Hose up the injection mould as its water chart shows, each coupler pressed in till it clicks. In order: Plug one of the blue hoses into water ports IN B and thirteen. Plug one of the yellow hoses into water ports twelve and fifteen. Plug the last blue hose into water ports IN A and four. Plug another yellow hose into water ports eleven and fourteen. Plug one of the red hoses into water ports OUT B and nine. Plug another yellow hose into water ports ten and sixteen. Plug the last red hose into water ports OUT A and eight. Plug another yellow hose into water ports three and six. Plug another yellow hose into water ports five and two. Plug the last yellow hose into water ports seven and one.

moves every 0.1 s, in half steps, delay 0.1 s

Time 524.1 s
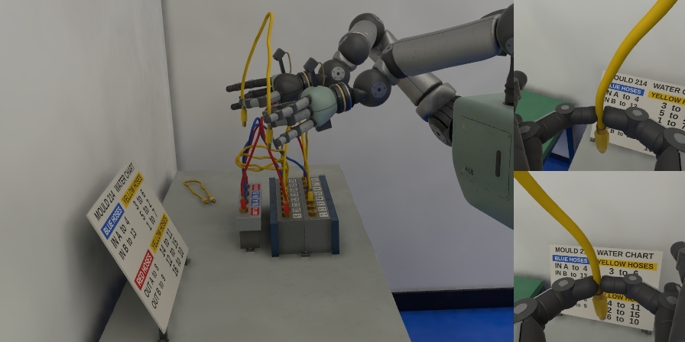C517 R483568603404519478477500597000t500490629i523577646m500508632r477577646e572539689 L496568549404519477477500597002t500511628i523423645m500492629r477412641e608526511

B487488495
B480482492
Ri500500499 B474476488
B469470485
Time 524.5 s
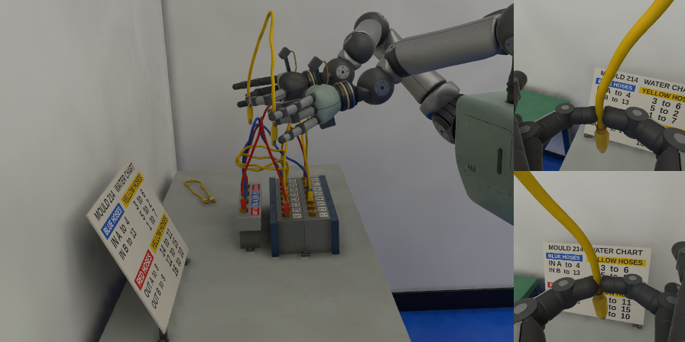C517 R488568613404519480479500598000t500490629i523578646m500508632r477577645e577539696 L499568558404519479479500598002t500511628i523423645m500492629r477412641e611526518

B464466483
B459463482
B455459480
B452456478
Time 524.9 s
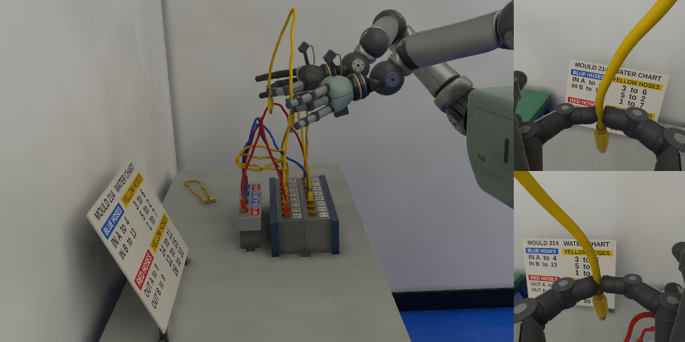C517 R501569641403519485484500599000t500490629i523577645m500508632r477577645e594539717 L510569586403519484484500599002t500511628i523423645m500492629r477412641e619526537

B451455477
B450453477
B449452477
B450454477
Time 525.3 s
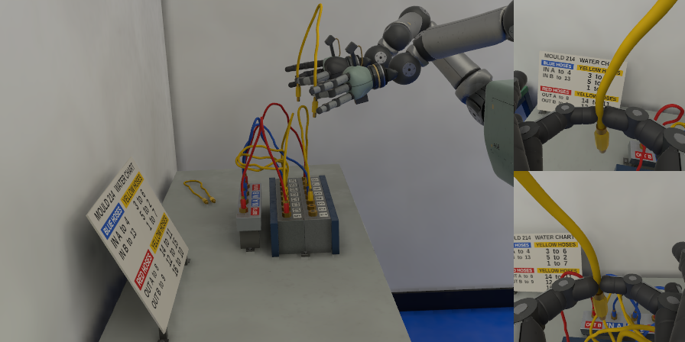C517 R522568676402519491491500600000t500490629i523578645m500508632r477577645e619539745 L527568620402519491491500600002t500511628i523423645m500492629r477412641e631526564

B451455477
B453457478
B456460480
B461465483
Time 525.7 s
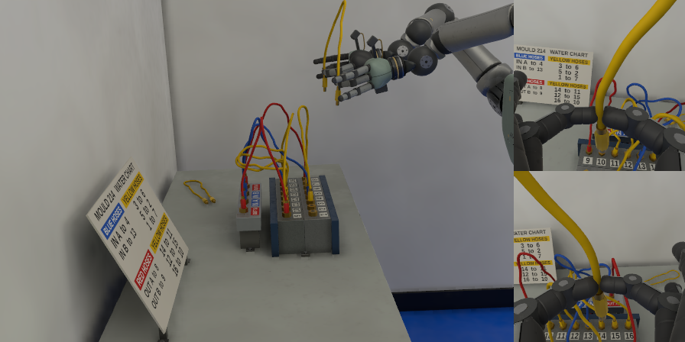C517 R544568708402519498498500600000t500490629i523578645m500508632r477577645e646539771 L545568653402519498498500600002t500511628i523423645m500492629r477412641e646526589

B466468485
B472474487
B478479489
B484485492
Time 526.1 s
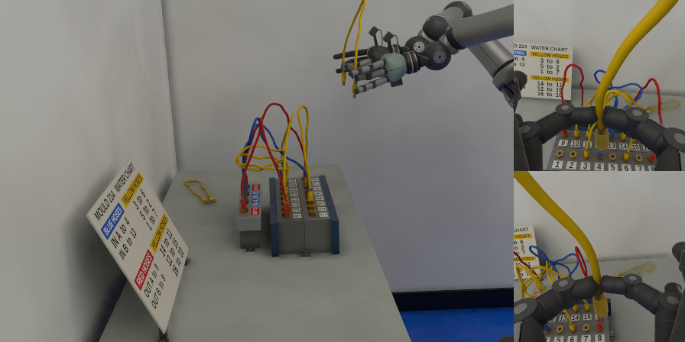C517 R560568729402519502502500600000t500490629i523578645m500508632r477577645e665539788 L558568673402519502502500600001t500511628i523423645m500492629r477412641e657527607

B491491496
hold
hold
hold
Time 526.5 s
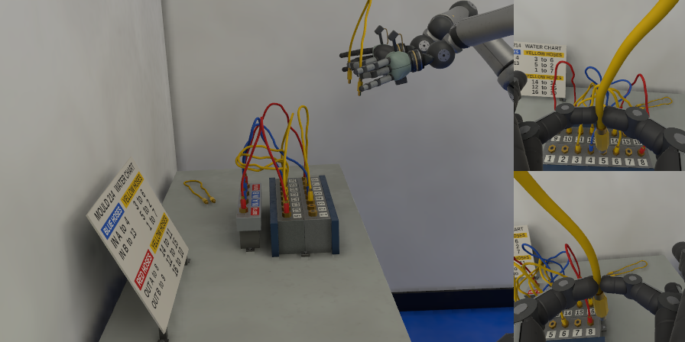C517 R564568734402519503503500600000t500490629i523578645m500508632r477577645e671539793 L562568678402519503503500600001t500511628i523423645m500492629r477412641e660527612

hold
hold
hold
hold
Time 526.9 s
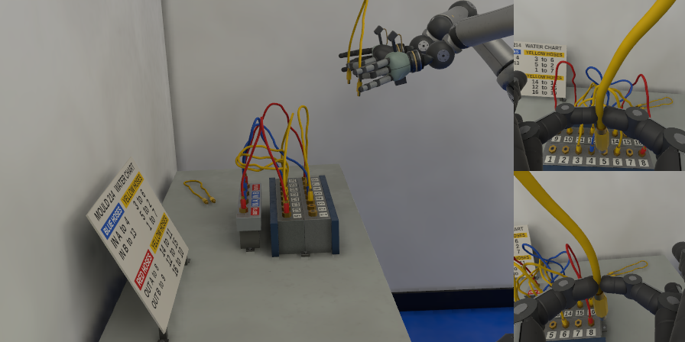C517 R563568733402519503504500600000t500490629i523578645m500508632r477577645e672539793 L561568678402519503503500600001t500511628i523423645m500492629r477412641e660526612

hold
hold
hold
hold
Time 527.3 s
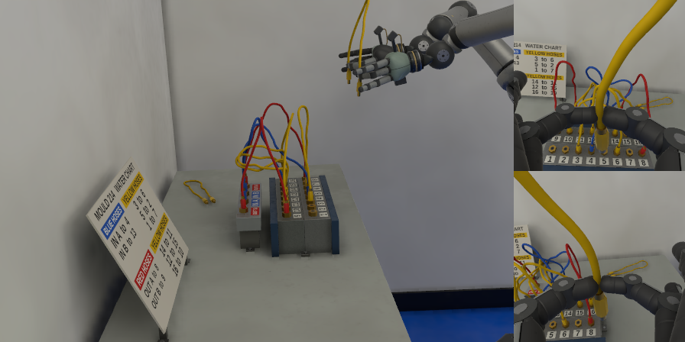C517 R563568733402519503504500600000t500490629i523578645m500508632r477577645e672539793 L561568677402519503503500600001t500511628i523423645m500492629r477412641e660526612

hold
hold
hold
R497520478500500502500 L491514478500502502500
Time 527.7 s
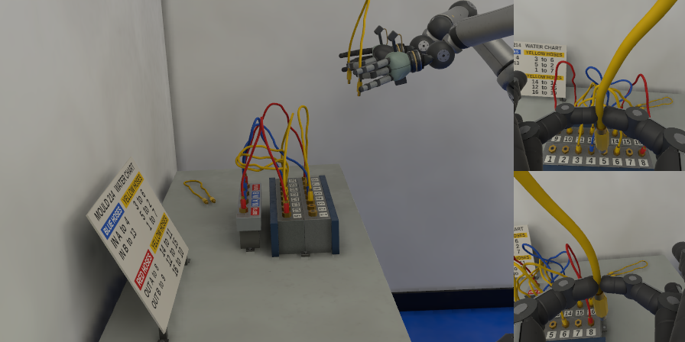C517 R563568733402519503504500600000t500490629i523578645m500508632r477577645e672539793 L561568678402519503503500600001t500511628i523423645m500492629r477412641e660526612

R490546458500500504500 L476532455500502504500
R481572437500500504500 L461550431502504504500
R479586423500500506500 L455560420502504504500e467556413
R479594417500500506500 L453564414502506506500e466574397
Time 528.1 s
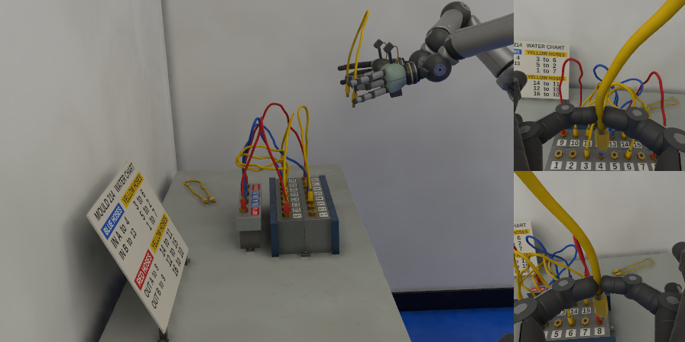C517 R560580724401517504504500600000t500490629i523578645m500508632r477577645e664539786 L555576667402517505505500600001t500511628i523423645m500492629r477412641e657531604

R479594417500500508500 L451564414500506508500e467598383
R481594419500498508500 L453564414500506508500e475622375
R479598419500498506500 L451566414502506508500e489624384
R473596423500500506500 L449566416502506508500e500612408
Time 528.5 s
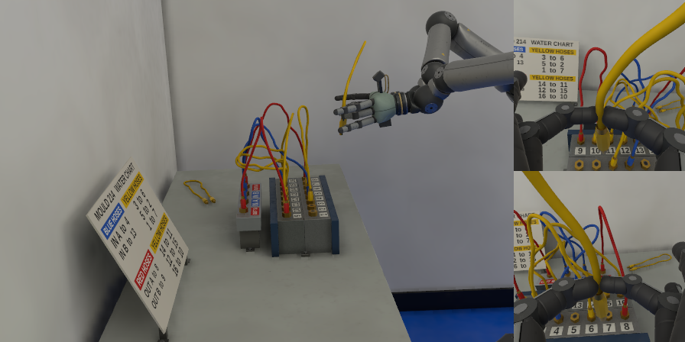C517 R555601706401512503503500600000t500490629i523578645m500508632r477577645e646545764 L544591649401512508509500600001t500511628i523423645m500492629r477412641e651551580

R469590429500500506500 L451562424500506508500e504580442
R460580448500500506500 L458556444e497550474
R451566470t500510493m500483488 L463546467500504504500
R441552488t500512492m500480486r500501500 L468542489
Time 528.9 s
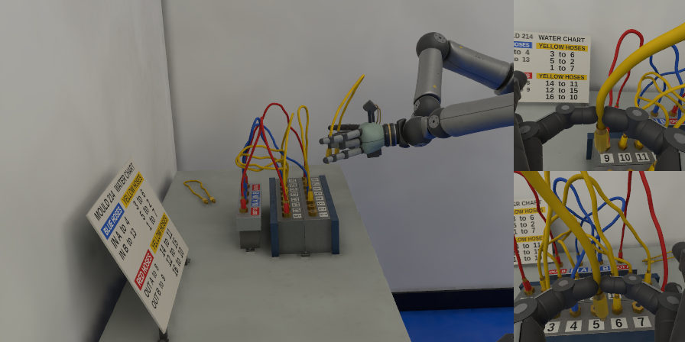C517 R546620692400508504504500600000t500490629i523578645m500508632r477577645e633560745 L534604633401508511511500599001t500511628i523423645m500492629r477412641e652568566

R436542499t500514491m500478484e489526472 L470538497
R430536503t500515489m500476481e488534488 L472536503500500502500
R432534507t500517488m500474479e486540499 L472534503
R440528508t500518486m500472476e486540503 L476528505
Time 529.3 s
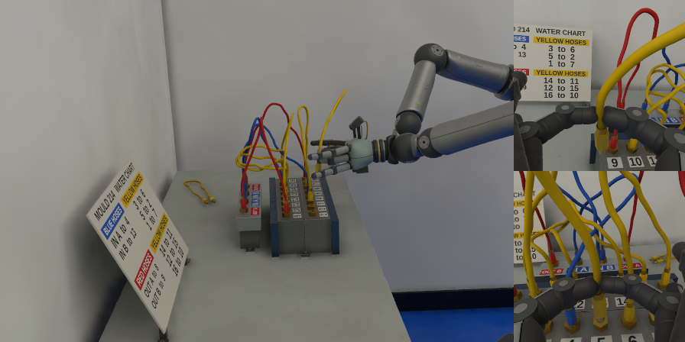C517 R532630690400507504504500600000t500490629i523578645m500507631r477578645e630568738 L527613632401507512512500599001t500511628i523423645m500492629r477412641e647572569

R454518508e488534502 L484520505
R476506507e492520500 L494510504
R494498504
hold
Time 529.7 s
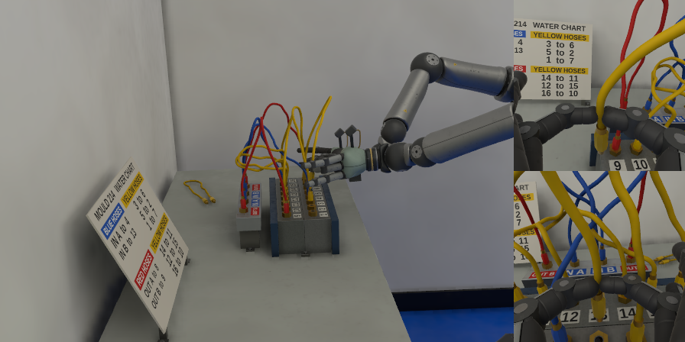C517 R523634691400507504503500600000t500491629i523578645m500507631r477578645e628574739 L523618633401507512512500599001t500511628i523423645m500492629r477412641e644575572

Rt500515489i500499501m500476481r500499500
Rt500512492i500496502m500480486r500497501
Rt500509494m500485490
R502496506i500499501
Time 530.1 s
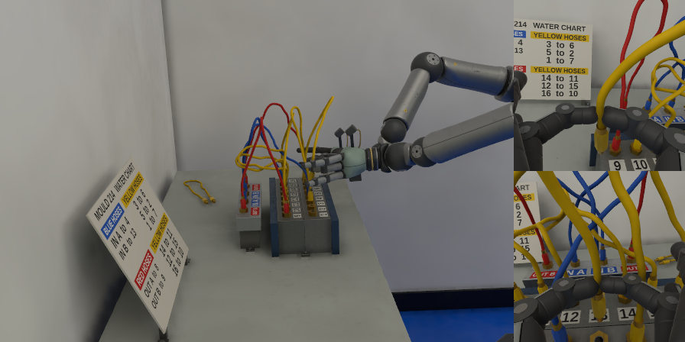C517 R523634691400507503503500600000t500490629i523576646m500507632r477576646e628574739 L523617633401507512512500599001t500511628i523423645m500492629r477412641e644575572

R502496508i500501500r500501500 L504496506
Ri500502499
Rr500501499
hold
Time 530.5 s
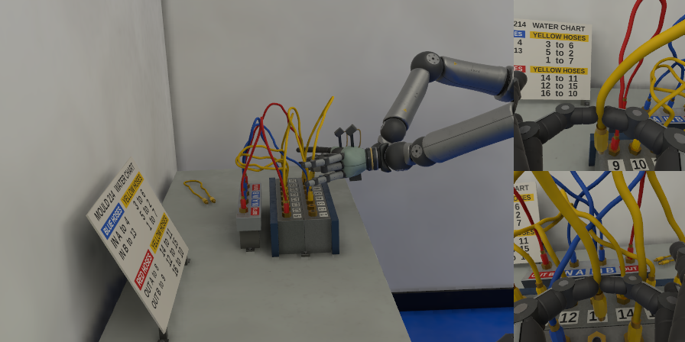C517 R523634691400508503503500600000t500490629i523576646m500508632r477577646e628574739 L523617633401507512512500599001t500511628i523423645m500492629r477412641e643575572

hold
Ri500501500
Rr500501500
R504498502
R510504500
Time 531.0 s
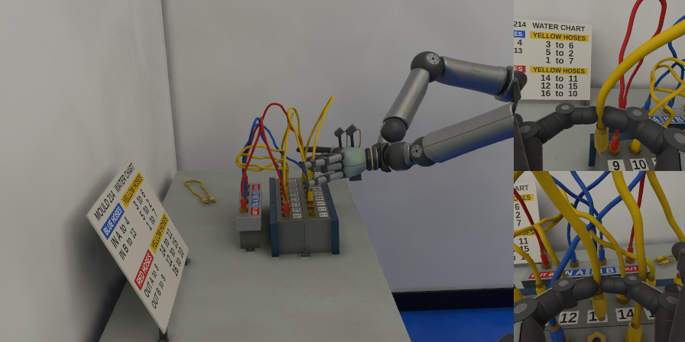C517 R523634691400507503503500600000t500490629i523578645m500508632r477577645e628574739 L523617633401507512512500599001t500511628i523423645m500492629r477412641e643575572

R516510495e494518504
R518514491m500483488e492526508
R518514493t500512492m500480486e492524508
R512508496
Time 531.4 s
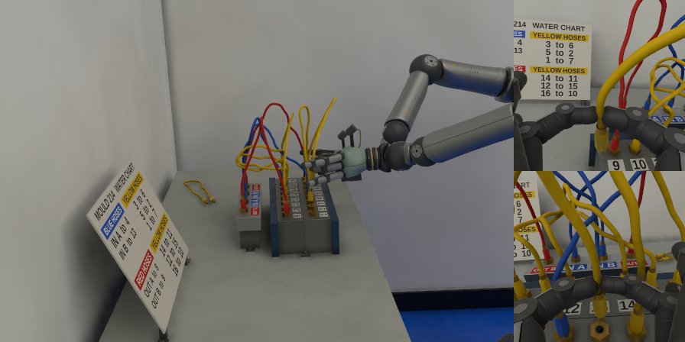C517 R526636690400507503503500600000t500490629i523578645m500508632r477578645e628576741 L523617633401507512512500599001t500511628i523423645m500492629r477412641e644575572

Rt500509494i500499500m500484490r500499500
hold
hold
Ri500501500r500501500
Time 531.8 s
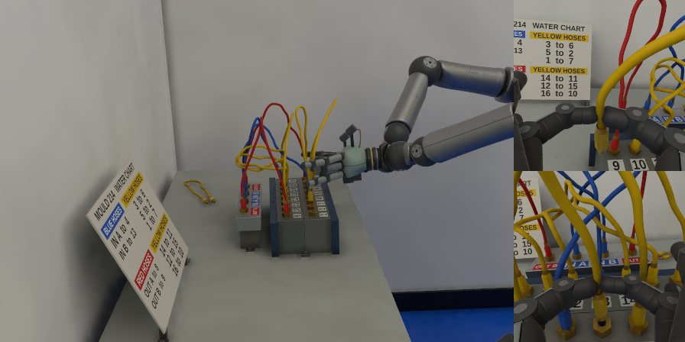C517 R527637689400508503503500600000t500490629i523576646m500508632r477577645e627578741 L523617633401507512512500599001t500511628i523423645m500492629r477412641e644575572

hold
hold
hold
hold
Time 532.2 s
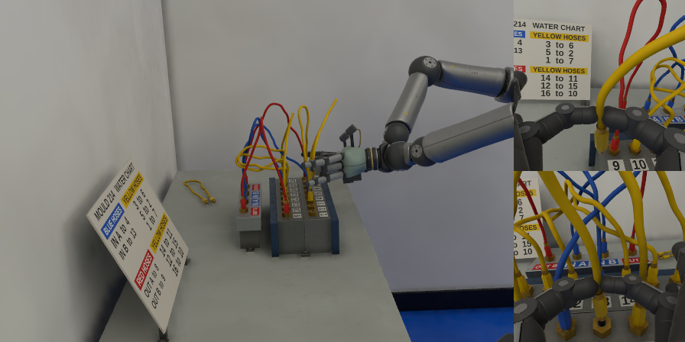C517 R527637690400508503503500600000t500490629i523578645m500508632r477578645e627578741 L523617633401507512512500599001t500511628i523423645m500492629r477412641e644575572

R504504502
R506510502
R502510502
R498510502
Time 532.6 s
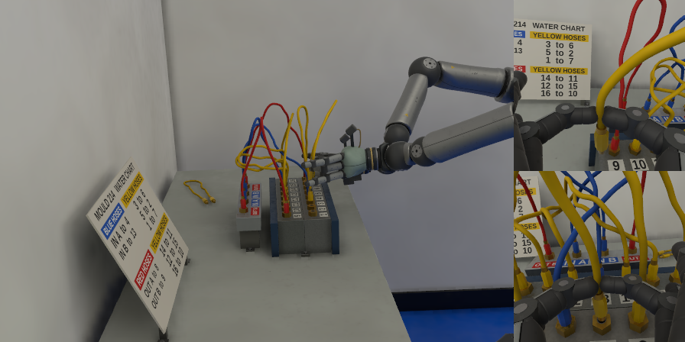C517 R527639689400507503503500600000t500490629i523578646m500508632r477578645e627578741 L523617633401507512512500599001t500511628i523423645m500492629r477412641e644575572

R496510500
R496510500
R496510502
R496514504t500511493m500482487
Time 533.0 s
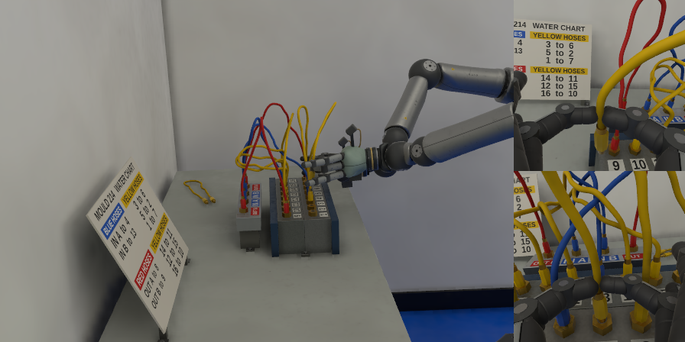C517 R525641689400507503503500600000t500490629i523578646m500508632r477578645e627580740 L524617633401507512512500599001t500511628i523423645m500492629r477412641e644575572

R498512502500500500500t500513492m500479485
Rt500514490m500477482
Rt500516489m500475480
Rt500517487m500473477
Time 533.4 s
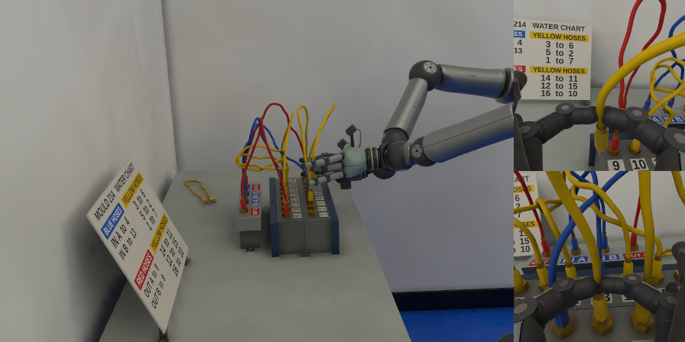C517 R525642689400507503503500600000t500490629i523578646m500507631r477578645e627581739 L524617633401507512512500599001t500511628i523423645m500492629r477412641e643575572

Rt500518486m500472476
hold
Rm500472477
R502510504
R502518504
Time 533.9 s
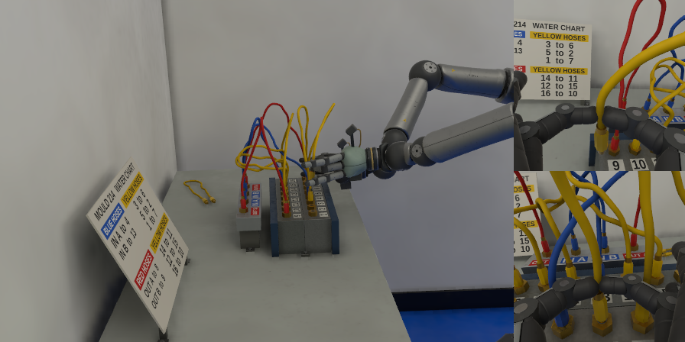C517 R525642689400507503503500600000t500491629i523578646m500507631r477578645e627581739 L524617633401507512512500599001t500511628i523423645m500492629r477412641e643575572

R504526504
R504534504
R504540504
R502542502
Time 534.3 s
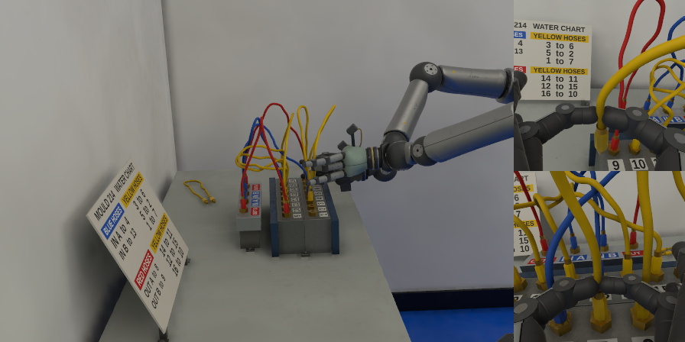C517 R525644690400506503503500600000t500490629i523578646m500507631r477578645e626582738 L524617633401507512512500599001t500511628i523423645m500492629r477412641e643575572

R502542502
hold
Rt500518487
hold
hold
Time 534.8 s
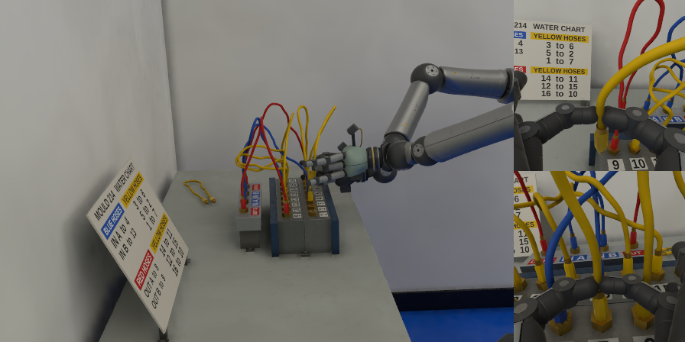C517 R525644689400505504504501600000t500491629i523578646m500507631r477578645e626584737 L524617633401507512512500599001t500511628i523423645m500492629r477412641e643575572

R504520504
R504502504t500515489i500504498m500476481r500504498
R502500504t500505495i500513493m500490492r500514492
R506500502t500496499i500517490m500504498r500519488
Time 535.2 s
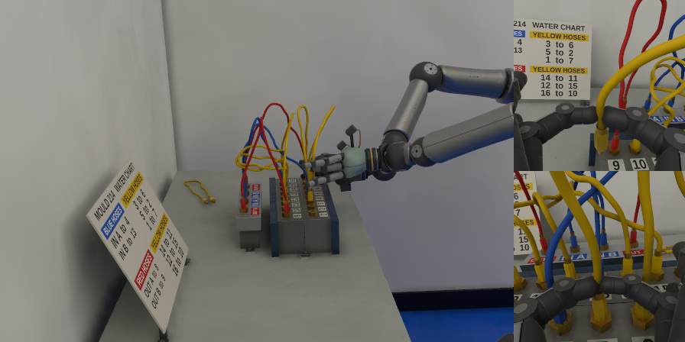C517 R525643690400508503503500600000t500490629i523580645m500507631r477580644e626582738 L523618633401507512512500599001t500511628i523423645m500492629r477412641e643575572

R522500501t500494500i500514491m500508500r500517489
R540498500500498496500t500498501i500512491m500503500r500512492
R544488502501496486500t500497501i500510492m500504501r500507494
R538480502503492474500t500496500m500504500
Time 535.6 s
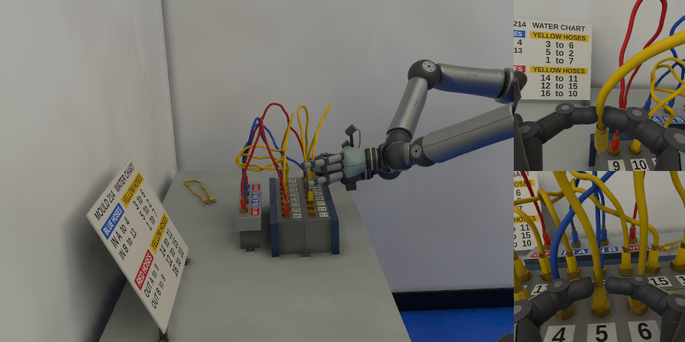C517 R530644689401511502502500600009t500486629i523598633m500512630r477601631e627580741 L523617633401507512512500599001t500511628i523423645m500492629r477412641e643575572

R536474503503486466500t500496500i500503497m500504500r500503497
R538470504502484462500r500502498 L504498504
R540462510500484462500 L515500521500504500500
R541456518501488464500 L528502543500506500500
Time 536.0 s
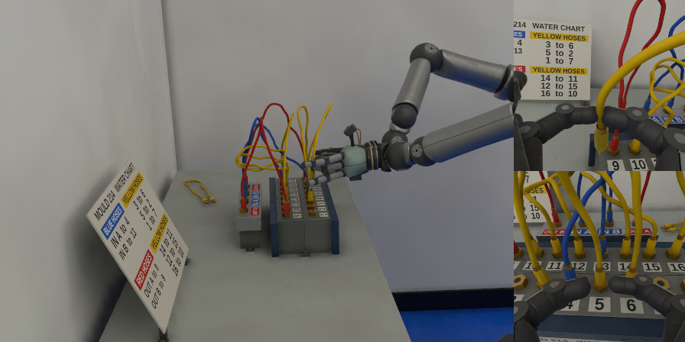C517 R538639690407535493492498600016t500483629i523602629m500516631r477599633e630569751 L524617634401507512512500599001t500511628i523423645m500492629r477412641e644575572

R545438536499494470500 L538504561500508500500
R548424552499502478500r500503498 L541510570500508500500
R549412566499510484500 L527522567500508500500
R545410572502516490500r500504496 L506536556500506500500
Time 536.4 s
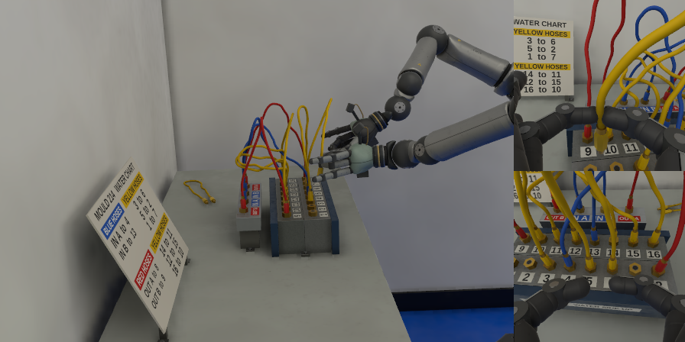C517 R548625698415552491489500599017t500482629i523602629m500517631r477599633e639556764 L531619647402507518518500598001t500511628i523423645m500492629r477412641e642574574

R541418568502516494500r500503497 L483546535500504500500
R536426561500516494500 L469548519
R528440547500512496500 L468542509
R521456533502508498500 L476532507
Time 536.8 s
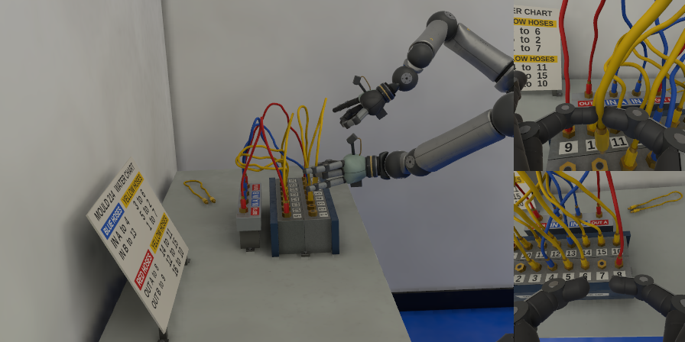C517 R556608712418557500500500600017t500482629i523602629m500517631r477602630e649546773 L526629654402508520520500598001t500511628i523423645m500492629r477412641e635579582

R513478520502506498500 L490516502
R504490506
hold
hold
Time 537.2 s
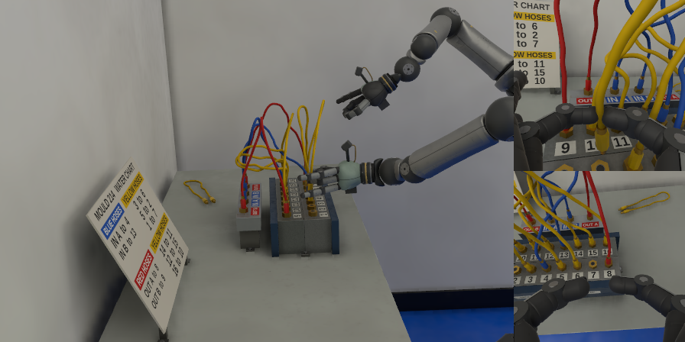C517 R558604716418558503503500600017t500482629i523602629m500517631r477602629e652543775 L524633654402507520520500598001t500511628i523423645m500492629r477412641e633582585

hold
hold
R502500500
R502500498 L502498498
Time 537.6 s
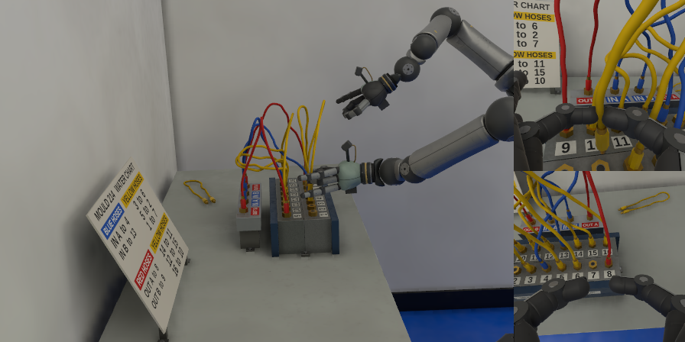C517 R558604716418558503503500600017t500482629i523602629m500517631r477602629e652543775 L524633654402507520520500598001t500511628i523423645m500492629r477412641e633582585

hold
hold
hold
hold
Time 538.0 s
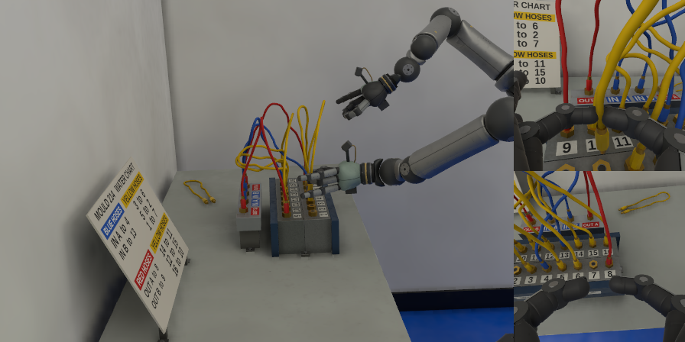C517 R558604715418558503503499600017t500482629i523602629m500517631r477602629e652543775 L524633654402507520520500598001t500511628i523423645m500492629r477412641e633582584

L514504499
L522512495
L520514495e498502504
R504498500 L514512499
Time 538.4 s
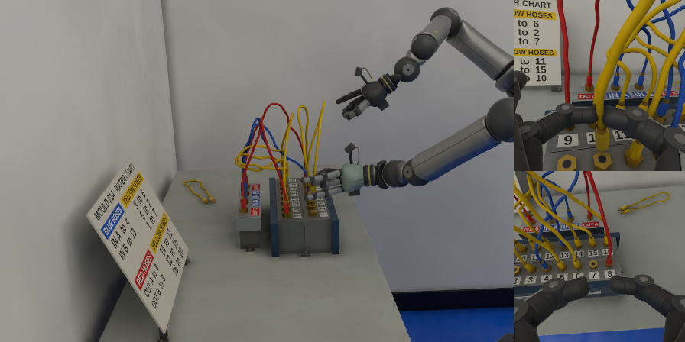C517 R558604715418558503503500600017t500482629i523602629m500517631r477602629e652543775 L526635653402508520520500598001t500511628i523423645m500492629r477412641e633582584

L504510502
L498512502
L496512502
L496510502
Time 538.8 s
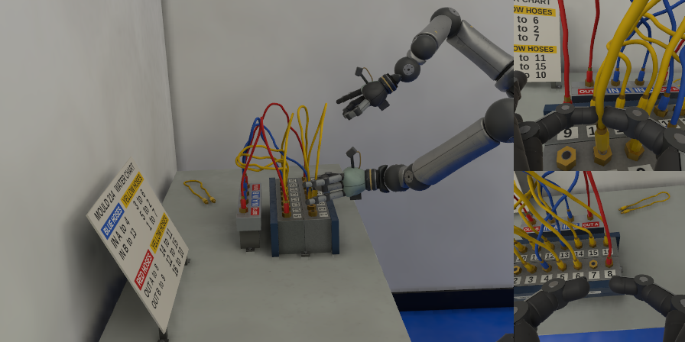C517 R558604715418558503503500600017t500482629i523602629m500517631r477602629e652543775 L527638653402507520520500598001t500511628i523423645m500492629r477412641e633583585

L496508504
L496508504
L496508504
L496508504
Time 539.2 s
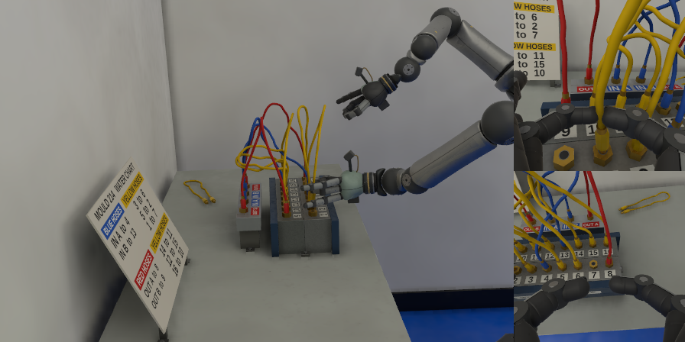C517 R558604715418558503503500600017t500482629i523602629m500517631r477602629e652543775 L525640654402507520520500598001t500511628i523423645m500492629r477412641e631584586

L498508508
L500506512
hold
L502504504
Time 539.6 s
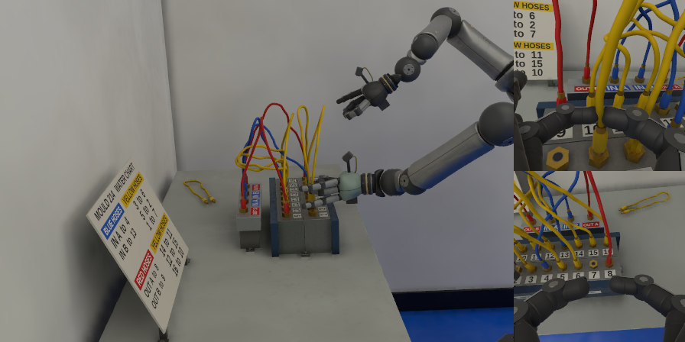C517 R558604715418557503503500600017t500482629i523602629m500517631r477602629e652543775 L525641656402507520520500598001t500511628i523423645m500492629r477412641e630586588

hold
hold
L504512500
L504520500
L504526500
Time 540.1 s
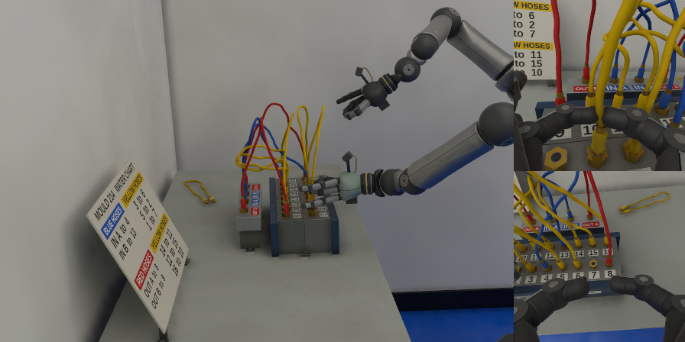C517 R558604715418557503503500600017t500482629i523602629m500517631r477602629e652543775 L525641656402507520520500598001t500511628i523423645m500492629r477412641e630586588

L504530500
L504536500
L504540498
hold
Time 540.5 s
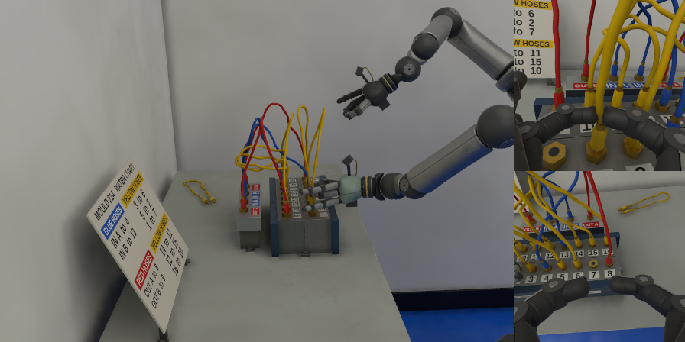C517 R558604716418557503503500600017t500482629i523602629m500517631r477602629e652543775 L525643656402506520520499598001t500511628i523423645m500492629r477412641e629588590

L504536498
hold
hold
hold
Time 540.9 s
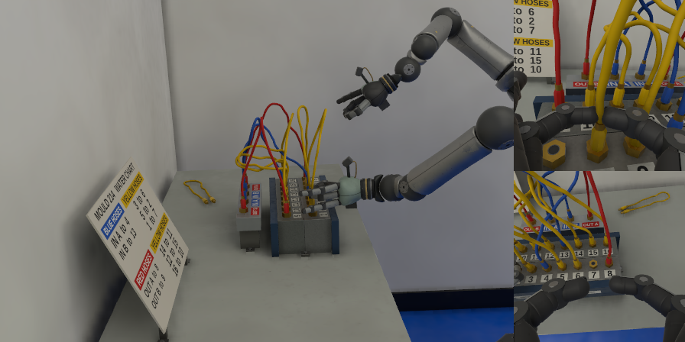C517 R558604716418557503503500600017t500482629i523602629m500517631r477602629e652543775 L524644656402506520520499598001t500511628i523423645m500492629r477412641e629588590

L506514498
L506500498t500487491i500495498m500520486r500496497
L506500500t500495497i500487493m500508495r500492494
R502496502498502500500 L510502498t500503501i500479487m500496501r500487490
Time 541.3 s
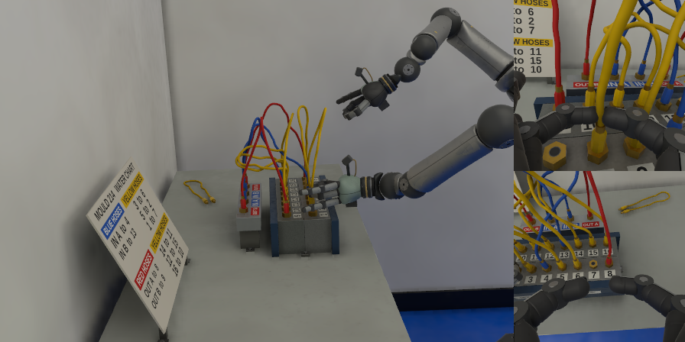C517 R558605716418558503503500600017t500482629i523602629m500517631r477602629e652543775 L524643656402507520520500598002t500511628i523420644m500492629r477412641e630587589

R506488508488508498500 L524504495t500505501m500493502r500487490
R507480514476516497500 L538502492498500498500t500502500i500489492m500496501
R507472520466524497500e511500520 L540490492496504490500t500504500i500493495m500495501r500494495
R509466526458530496500e513500522 L536480493493508480500t500504500m500496500
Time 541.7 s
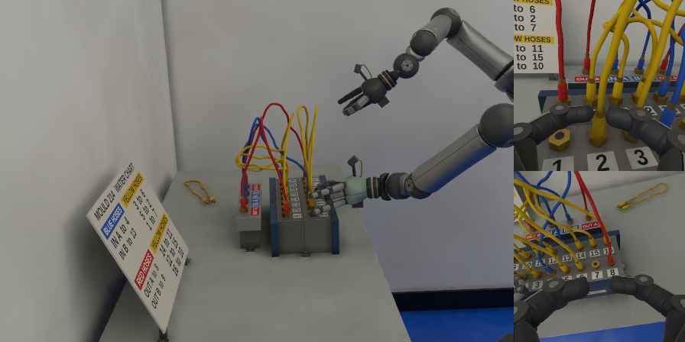C517 R558602717420559502512512599017t500482629i523602629m500517631r477602629e653544777 L529644655403510520521500598010t500515629i523401632m500487631r477400631e631586587

R511462528454534494500e513502526 L534476493491512470500t500503500
R509462530452536494500 L534472493489516466500
R507462530452538494500 L534468491489516464500e538464458
R507462532452538494500 L535462487491514464500e537468465
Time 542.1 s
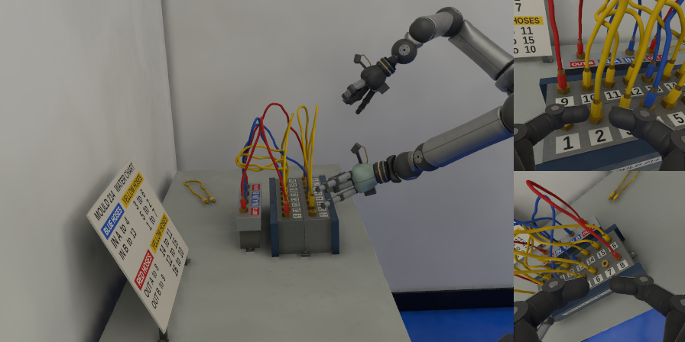C517 R560594723423564501537543582017t500482629i523602629m500517631r477602629e656543782 L537639653409531528530502595017t500518629i523398629m500483631r477398630e639577577

R507460530454538494500 L535446481493510466500
R509462530456538494500 L533430477495504470500
R509466528458536494500 L533412473499496474500
R507468526464532493500e512492502 L531400469501488478500
